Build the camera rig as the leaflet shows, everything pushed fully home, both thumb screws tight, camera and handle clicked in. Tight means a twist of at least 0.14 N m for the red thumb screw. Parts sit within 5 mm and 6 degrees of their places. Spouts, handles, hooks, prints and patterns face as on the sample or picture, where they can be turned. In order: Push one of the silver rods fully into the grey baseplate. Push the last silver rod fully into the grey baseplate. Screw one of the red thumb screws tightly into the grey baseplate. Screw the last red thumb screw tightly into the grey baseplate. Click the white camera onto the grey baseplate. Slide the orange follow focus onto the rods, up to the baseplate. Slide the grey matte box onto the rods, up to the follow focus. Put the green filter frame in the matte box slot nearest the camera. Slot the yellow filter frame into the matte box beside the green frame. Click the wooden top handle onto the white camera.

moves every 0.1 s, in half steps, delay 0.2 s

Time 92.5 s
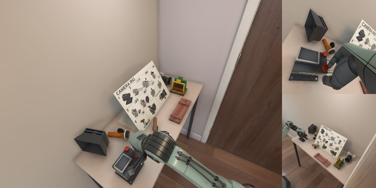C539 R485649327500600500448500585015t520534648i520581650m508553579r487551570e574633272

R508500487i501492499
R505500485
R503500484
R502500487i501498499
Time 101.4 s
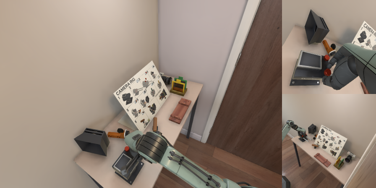C539 R480649327500600500444500583014t519533648i521579650m508552588r487549579e571631273

R501500502499424503500
R501500502499426503500
R500500500498428501500
R500500500498434501500
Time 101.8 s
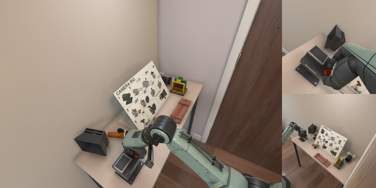C539 R480649327500600501408500538014t519533648i521579650m508552589r487548580e575631279

R501500502498446501500
R502500499498470501500
hold
R501502496499498498500
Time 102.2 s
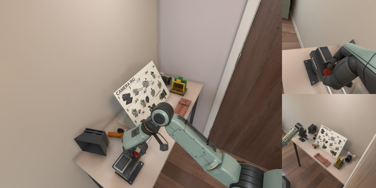C539 R480649328500600501401500490013t519533648i520579650m508552589r487549580e572627288

R499502496i500499500
Rt500504500i501496500
Ri501496500
Rt500504500i501496500
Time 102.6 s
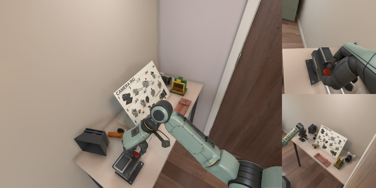C539 R480649328499600500401499485013t519533648i520578650m508552589r487549580e572626289

Rt500503499i500496499
Rt502517495i503483494m500500497r500500497
Rt503530489i505471488m500499496r500500496
Rt504535486i506467485
Rt504535486i506467485m500500496r500500497
